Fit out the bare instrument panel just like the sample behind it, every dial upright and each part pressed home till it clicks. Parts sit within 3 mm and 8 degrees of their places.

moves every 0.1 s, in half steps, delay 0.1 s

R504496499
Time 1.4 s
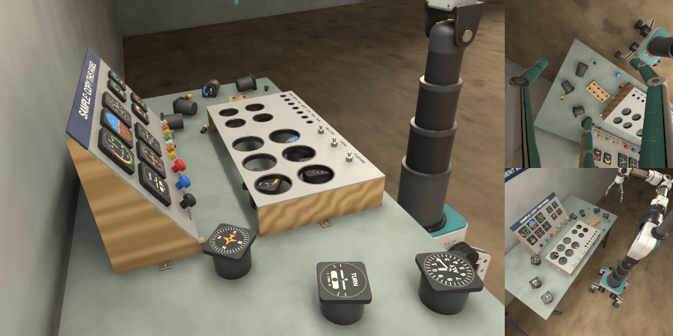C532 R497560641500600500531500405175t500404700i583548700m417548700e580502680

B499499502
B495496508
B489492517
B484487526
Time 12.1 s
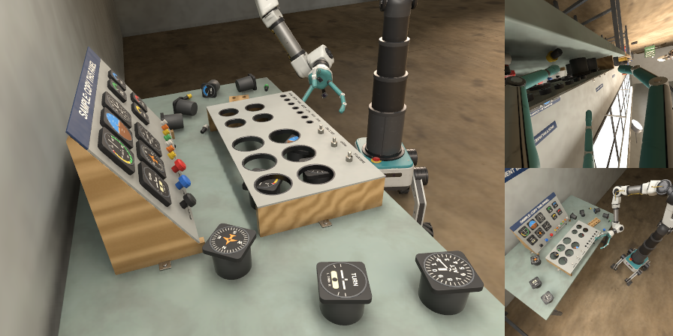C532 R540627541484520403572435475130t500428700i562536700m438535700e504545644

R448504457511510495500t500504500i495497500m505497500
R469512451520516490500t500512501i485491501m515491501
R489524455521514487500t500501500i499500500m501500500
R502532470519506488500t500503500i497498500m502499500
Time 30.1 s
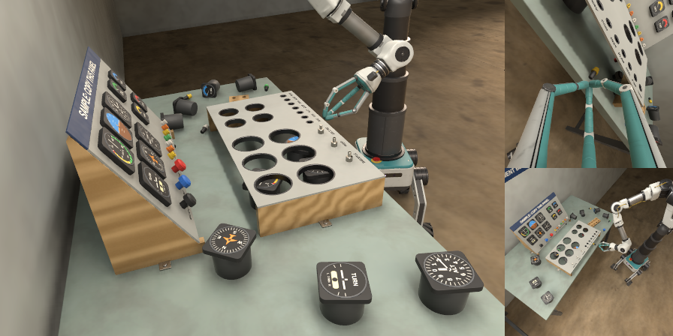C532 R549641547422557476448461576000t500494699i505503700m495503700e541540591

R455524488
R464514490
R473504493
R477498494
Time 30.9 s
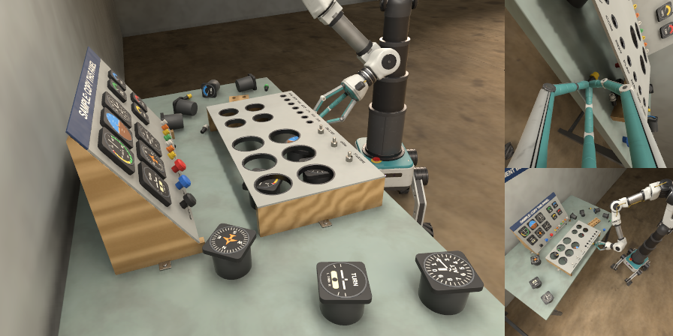C532 R539644544421557476448459574000t500494699i505503700m495503700e538539593

R491496498e489508512
Re486512517
R494498500
R494498500
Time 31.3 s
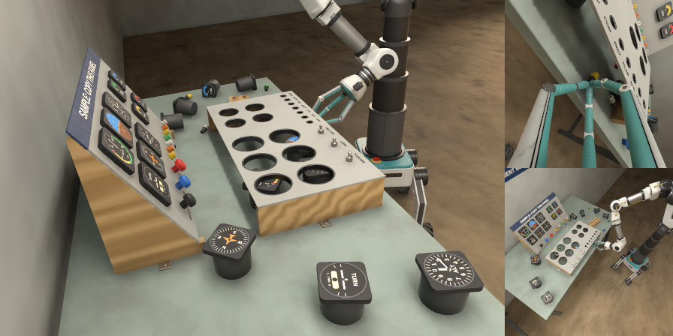C532 R538644543421557476447459574000t500494699i505503700m495503700e536541595

R494498500i494496498
R494498500
R494496500
R498496501
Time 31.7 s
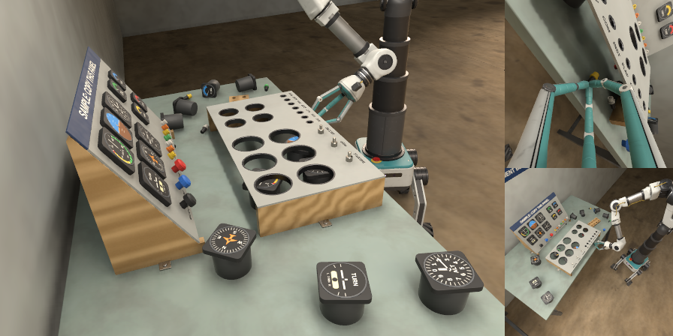C532 R537644543421557476448459574000t500494699i505503700m496503700e536541595

R521488506
R546478514
R564470519
R564470521
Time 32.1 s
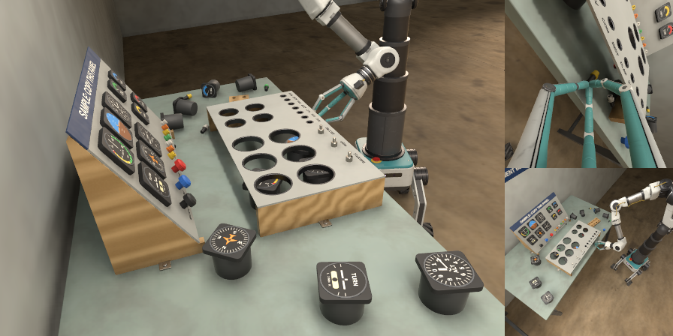C532 R541642544422557476447459574000t500494699i505503700m495503700e537541594

R548478515
R530486510
R516492506
hold
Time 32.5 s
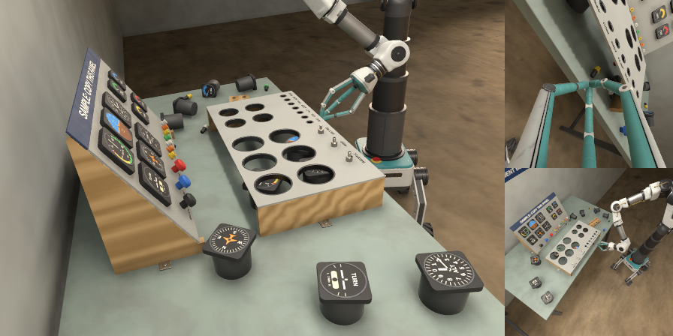C532 R548639546421557476447459574000t500494699i505503700m495503700e539541593

hold
hold
hold
R506490505485508490500t500503499i495497498m505498498
R510482505469516478500t500500499i498499498m501500499
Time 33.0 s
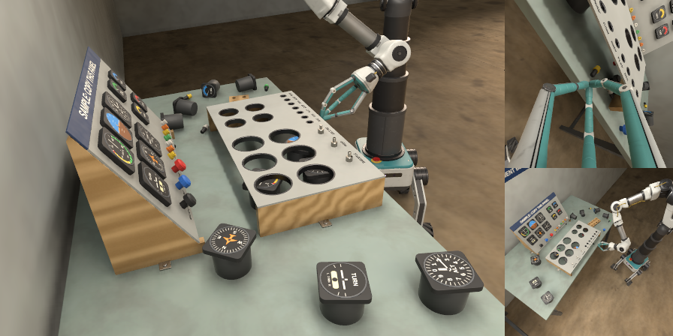C532 R548639546422557476448460575000t500494699i505503700m495503700e539541593

R513476509452524466500t500492500i506503500m493505500
R515472510444528458500t500496500i503502500m496503500
R516470512438532453500t500493500i507504500m493504500
R516470512436532452500i504502500m496502500
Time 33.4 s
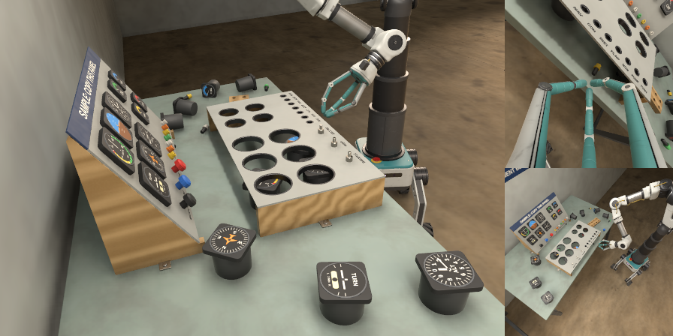C532 R551636547431566469455495589011t500488699i510505699m490507700e529540600

R517470514436532452500t500492500i508505500m493504500
R517470514436532452500t500497500i503502500m497502500
R517470514436534452500t500493500i506504500m494503500
R518470511436534452500t500497500i503502500m497501500
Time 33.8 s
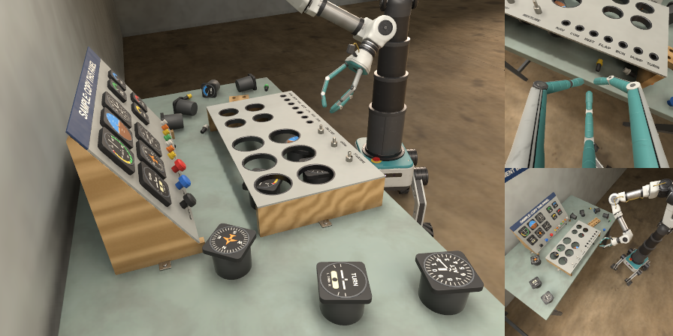C532 R554632548443570456476537590026t500480699i517509699m483510700e520541610

R518472511436534454500t500493500i507504500m493503500
R519474513435532455500t500497500i503502500m497501500
R519476513435532455500t500493500i506504500m494504500e472518554
R519476515434532453500t500497500i502502500m497502500e479520550
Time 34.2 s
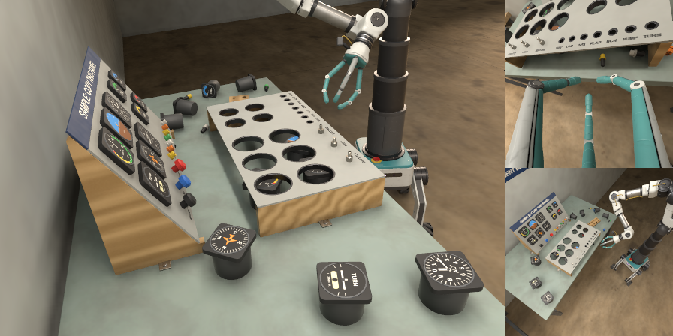C532 R557627549451565442506569572040t500473699i523513700m477513700e515544619

R520476513436532452500t500493500i506504500m493504500
R522478512436532452500t500498500i503501500m497501500
R520478513436532452500t500493500i507503500m494503500
R520480513435532450500t500497500i503501500m498501500
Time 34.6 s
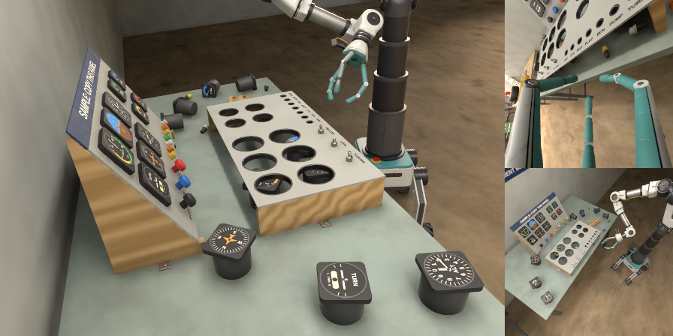C532 R560623550456554429538583540053t500467699i529516700m471516700e513549626

R520480513438530452500t500493500i506504500m494504500
R520484513442528452500t500498500i502502500m498502500
R518488511452522458500t500493500i506504500m494504500
R515492510462516461500t500497500i502501500m497501500e501516518
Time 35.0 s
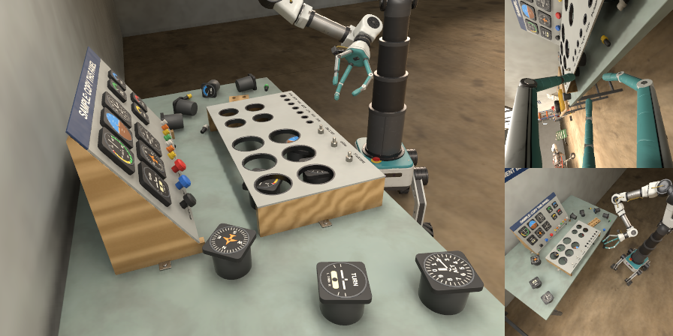C532 R563620551456541420564577505066t500460699i534520700m466520700e515555630

R515494510468510462500t500493500i506504500m493503500
R514498511469508459500t500498500i503501500m497501500
R509500510472506456500t500493500i507504500m494504500
R502500508474506453500t500498500i503501500m498502500
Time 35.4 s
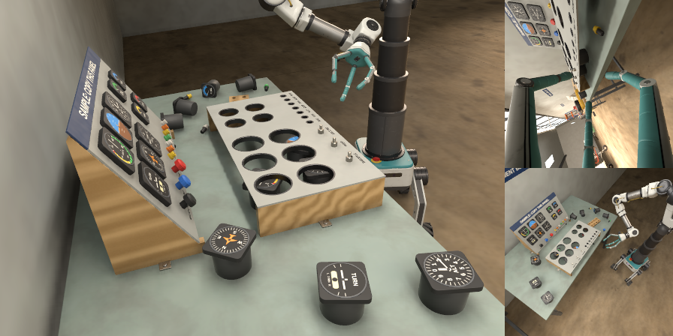C532 R565619552461536415580560489079t500454699i540523700m460523700e515557634

R493504504473504445500t500493500i506504500m494504500
R482508501471504436500t500498500i502501500m498501500e464470542
R475512499468504428500t500493500i506504500m494504500e459462545
R470512498467504422500t500498500i502501500m498501500e461460545
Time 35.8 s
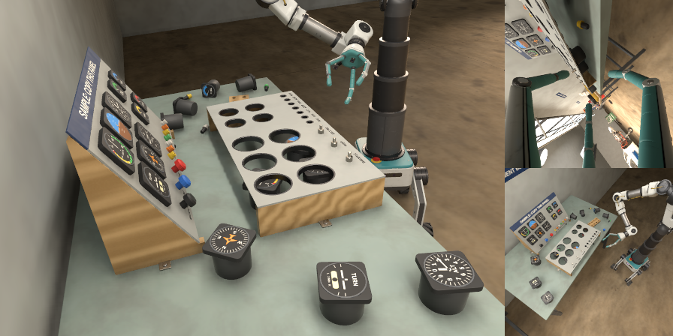C532 R564621552470534411594527479091t500448699i545526700m455526700e510554640

R468514497468502420500t500493500i506504500m494504500e465462544
R465514496468502420500t500498500i502501500m498501500
R465516494469502422500t500493500i506503500m494503500
R467516495471502423500t500498500i502501500m497501500
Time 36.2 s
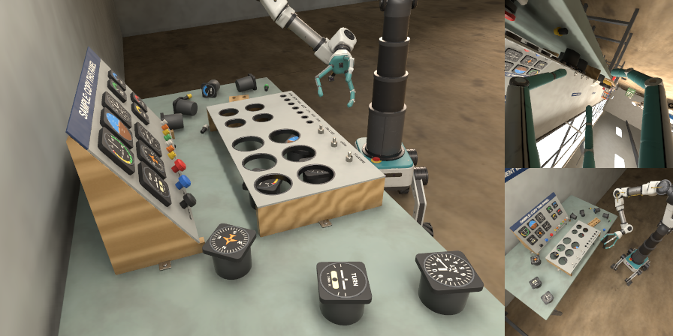C532 R559623550483528405595480477102t500442699i550529700m450529700e506549646

R469514494473502429500t500493500i506504500m493504500
R476512495476500438500t500498500i503501500m498501500
R480510487481500449500t500493500i506504500m494504500
R484508480484500459500t500489500i509505500m491505500
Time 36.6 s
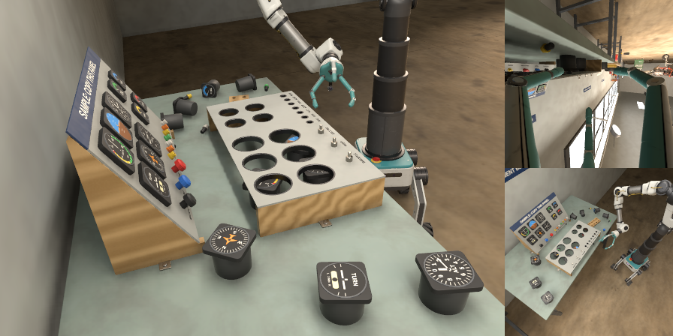C532 R555625549491519402581444482115t500436699i555532700m445532700e505549649

R488504481490502472500t500489500i509505499m491505499
R494502487493502483500
R498498494498500492500i502501500m498501500
hold
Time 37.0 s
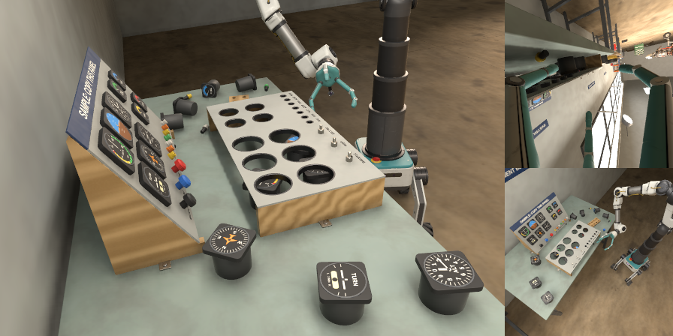C532 R553625546492515401573434484136t500425699i564537699m436537699e505550648

hold
hold
hold
R479498492e496488493
R456500479
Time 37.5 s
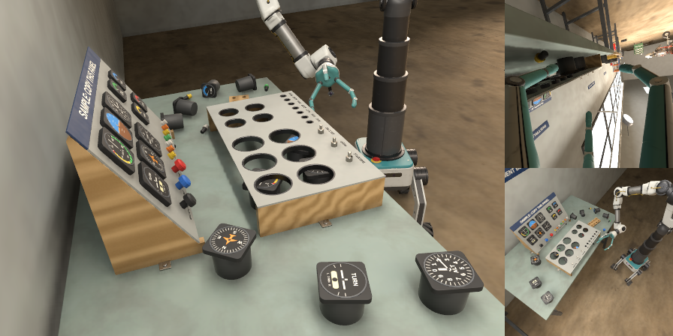C532 R553625546493515401573433484136t500425699i564537700m435537700e505549648

R435500469
R430502466
R430502466
R435504463504502499500t500503500i498499500m502499500
